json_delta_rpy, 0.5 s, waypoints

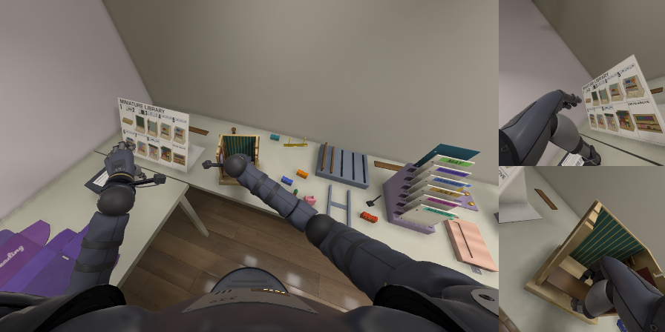R 560 48 72, 6 -2 -100, 100 -7 6, 21, tips 15 21 124, 15 69 125, 7 45 62, -10 42 56, -22 41 51. L 500 397 215, 58 27 -77, -69 -32 -64, 96, tips 15 12 123, 21 -106 124, 4 -106 125, -13 -107 122, -28 -104 102. Base. Head 0 52. Camera 126 0 671, 61 0 -79, 0 -100 0

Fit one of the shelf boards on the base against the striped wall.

{"right": {"position": {"x": 36.3, "y": -1.7, "z": 0.1}, "rotation": {"roll": 0.0, "pitch": 1.4, "yaw": 0.0}, "grip": 0.06, "thumb": {"thumb_x": 1.5, "thumb_y": 12.8, "thumb_z": -3.0}, "index": {"index_x": 1.4, "index_y": -11.7, "index_z": -2.8}, "middle": {"middle_x": 0.0, "middle_y": 0.0, "middle_z": -0.1}, "ring": {"ring_x": -0.2, "ring_y": 0.2, "ring_z": -0.2}, "little": {"little_x": 0.5, "little_y": -0.3, "little_z": 0.6}}, "left": {"position": {"x": -0.3, "y": -0.1, "z": -0.1}}}
